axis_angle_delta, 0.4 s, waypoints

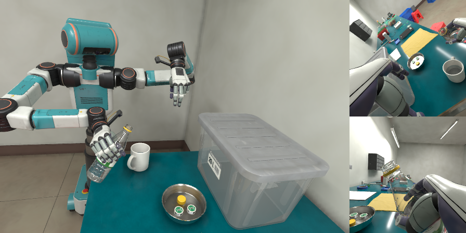R 608 155 146, 57 56 -60, 81 -27 53, 28, tips 22 24 120, 20 70 122, 4 64 123, -12 70 119, -29 76 107. L 413 382 284, -1 0 -100, -100 0 1, 84, tips 15 2 122, 24 -97 121, 6 -97 123, -9 -31 78, -18 -32 71. Camera 1163 166 541, -88 27 -40, 24 96 11

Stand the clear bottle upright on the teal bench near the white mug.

right position: 3.2 0.9 0.5; rotation: 0.91 0.39 0.12 15.6; gripper: 1.3; thumb: -0.2 3.7 -1.5; index: 0.0 -1.4 -0.3; middle: 0.1 -1.4 -0.5; ring: 0.0 -0.3 -0.1; little: 0.1 -0.3 0.0
left position: 5.8 -1.3 -4.4; rotation: 0.00 -0.01 1.00 11.5; gripper: 7.3; thumb: 0.0 -0.7 -0.1; index: 0.0 0.4 0.1; middle: 0.0 0.7 0.0; ring: 0.0 0.0 -0.2; little: 0.1 0.0 0.1
